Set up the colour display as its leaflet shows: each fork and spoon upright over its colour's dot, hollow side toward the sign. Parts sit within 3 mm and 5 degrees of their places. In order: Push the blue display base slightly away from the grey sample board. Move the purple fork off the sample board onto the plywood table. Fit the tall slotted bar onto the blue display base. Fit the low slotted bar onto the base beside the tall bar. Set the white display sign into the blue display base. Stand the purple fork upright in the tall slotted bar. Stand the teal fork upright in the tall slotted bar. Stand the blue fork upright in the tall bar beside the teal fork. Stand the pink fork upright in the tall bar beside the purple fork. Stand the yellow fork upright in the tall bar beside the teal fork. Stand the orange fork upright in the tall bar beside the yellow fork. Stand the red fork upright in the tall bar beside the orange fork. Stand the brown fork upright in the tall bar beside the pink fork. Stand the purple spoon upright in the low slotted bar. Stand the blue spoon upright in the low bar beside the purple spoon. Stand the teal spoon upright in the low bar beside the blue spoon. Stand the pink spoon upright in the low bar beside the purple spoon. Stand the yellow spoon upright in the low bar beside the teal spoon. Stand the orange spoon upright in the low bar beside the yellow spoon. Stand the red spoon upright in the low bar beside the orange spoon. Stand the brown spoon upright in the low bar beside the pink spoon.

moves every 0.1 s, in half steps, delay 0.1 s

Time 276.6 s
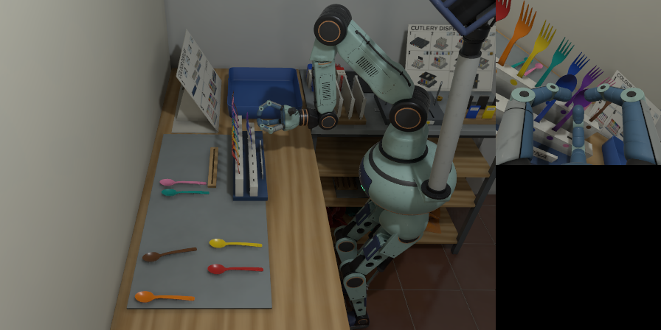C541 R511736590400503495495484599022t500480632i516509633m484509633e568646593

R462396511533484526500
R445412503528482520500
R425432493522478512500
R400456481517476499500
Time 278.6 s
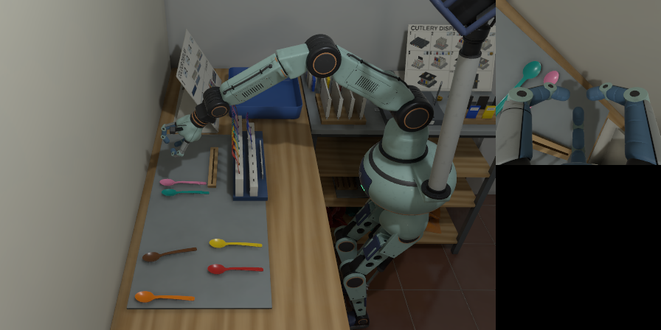C541 R437744559436577507481476595029t500478632i519511633m481511633e554661560

R559586437477524440500
R553578446478518450500
R544572456482510464500
R526558475488506481500
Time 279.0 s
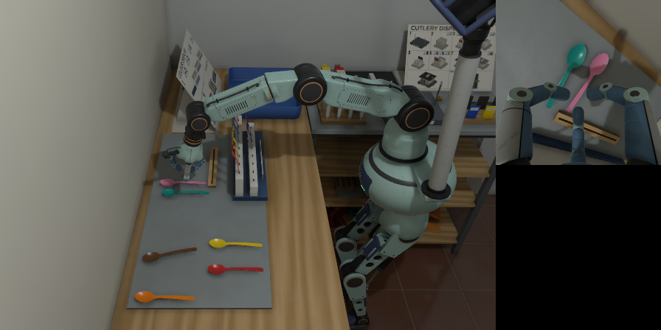C541 R450765544481598503495496600029t500478632i519511633m481511633e545682555

R511544491
R503524500500500497500
hold
hold
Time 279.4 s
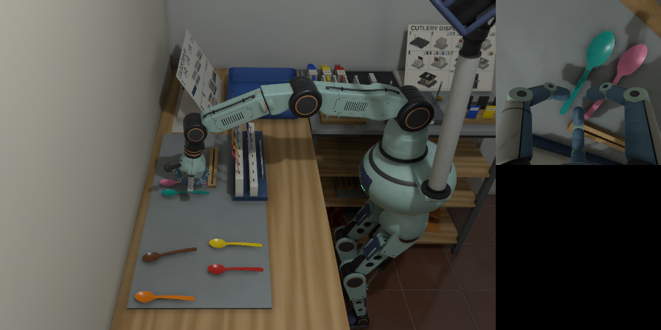C541 R454774540490599498497502600029t500478632i519511633m481511633e543690554

hold
hold
R499514501
R497526503500498500500
R497526503
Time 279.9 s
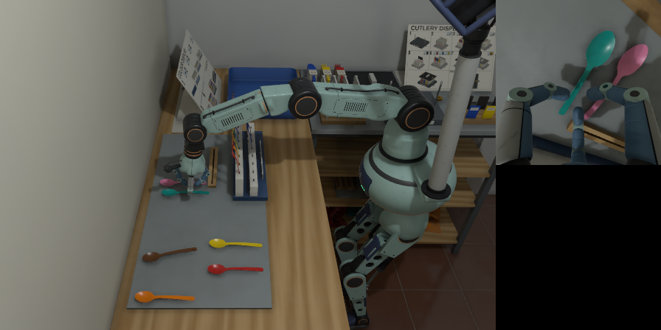C541 R454775540490599498497501600029t500478632i519511633m481511633e543692554

R499520501
R500514500
R500512500t500506500i495497500m504497500
R500508500
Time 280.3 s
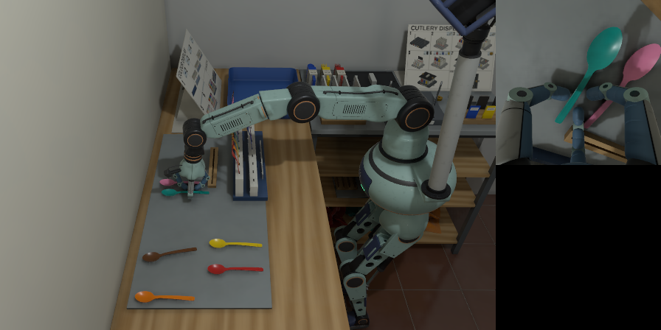C541 R453780541490599498496501600029t500478632i519511633m481511633e543695554

R500506500m504497500
Rt500499500i499499499m501500500
Rt500501499i496498498m503498499
Rt500503498i494497496m505497497
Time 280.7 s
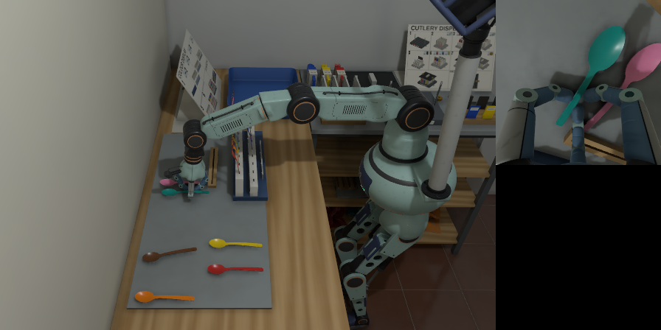C541 R453781541490599498496501600018t500483632i515508633m485509632e543696554

R500502500
R507500498500504500500t500503499m504498498
R515500495500508500500t500503499i498498499
R524500492499510499500i499498500
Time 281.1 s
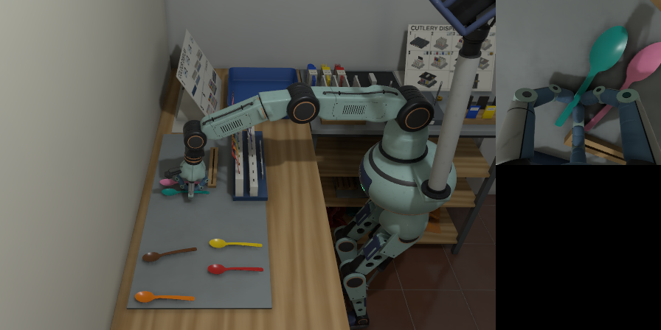C541 R454781541490599498497501600012t500484631i510506630m488507630e543695554

R529500489498512496500t500504498m502498499
R529500489500512494500m501497500
R528500491500512492500t500503499
R527502492498512490500i500498500m500498500
